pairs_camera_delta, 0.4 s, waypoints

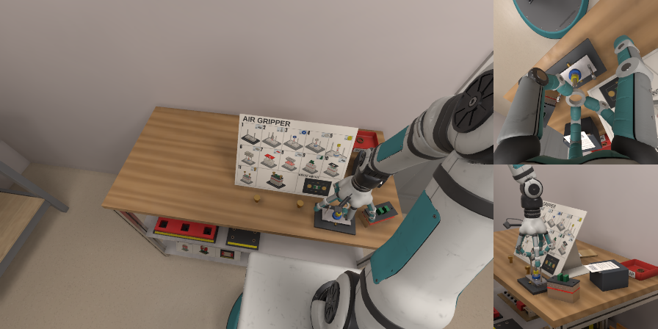R 332 142 809, -1 57 82, 21 -80 56, 26, tips 0 -21 132, 89 -29 145, 13 17 132, -12 17 132, -89 -29 145. Base. Camera 867, 0 -57 -82

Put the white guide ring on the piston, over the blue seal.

position x=+2 y=+16 z=+22 rotation rx=+0.0 ry=+0.4 rz=-0.2 grip=-15 thumb thumb_x=+0 thumb_y=+3 thumb_z=-2 index index_x=+0 index_y=+0 index_z=+0 middle middle_x=-3 middle_y=-3 middle_z=-2 ring ring_x=+3 ring_y=-4 ring_z=-2 little little_x=-1 little_y=+0 little_z=+0 | base forward=+0 left=+0 turn_left=+0.0
